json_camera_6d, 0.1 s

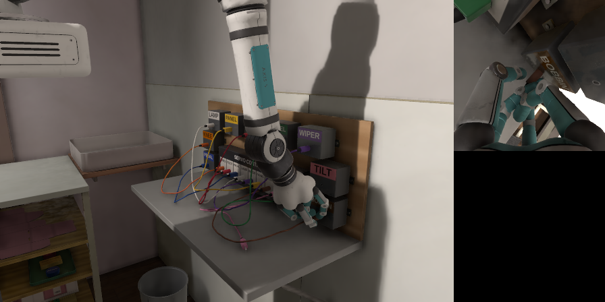R 213 167 816, 52 71 48, 51 20 -84, 20, tips 0 -21 146, -20 6 98, 14 12 146, -9 11 149, 9 3 130. Base. Camera 415, -2 -97 -24
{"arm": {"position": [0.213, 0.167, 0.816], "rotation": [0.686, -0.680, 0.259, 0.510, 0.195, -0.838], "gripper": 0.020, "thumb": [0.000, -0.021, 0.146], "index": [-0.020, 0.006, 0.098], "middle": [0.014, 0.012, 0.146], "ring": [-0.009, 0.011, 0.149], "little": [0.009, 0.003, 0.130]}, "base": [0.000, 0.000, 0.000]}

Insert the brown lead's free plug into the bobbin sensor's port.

{"arm": {"position": [0.214, 0.166, 0.818], "rotation": [0.684, -0.682, 0.261, 0.513, 0.195, -0.836], "gripper": 0.021, "thumb": [0.000, -0.019, 0.146], "index": [-0.020, 0.006, 0.099], "middle": [-0.002, 0.013, 0.145], "ring": [-0.013, 0.019, 0.149], "little": [0.009, 0.003, 0.130]}, "base": [0.000, 0.000, 0.000]}
